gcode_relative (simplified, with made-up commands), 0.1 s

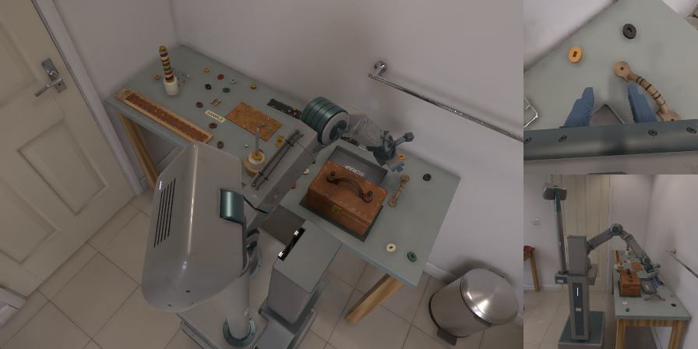R -189 -659 98, -36 -49 -79, -82 57 1, 44. Base. Camera -203 275 1118, 31 -47 -82, -81 -59 3

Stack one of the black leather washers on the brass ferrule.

G91 G1 X-18.6 Y-12.4 Z-7.1 A0.0 B-0.1 C0.5 S44.2
